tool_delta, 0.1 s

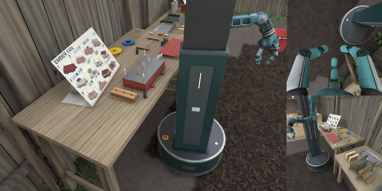R 654 647 1045, 0 100 0, -85 0 53, 40, tips 0 -29 153, 25 14 152, -24 14 153. Base. Camera 1543, -4 64 77, 100 6 0

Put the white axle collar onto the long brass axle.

R502500500500500500501i500500500m500500500 B503500498
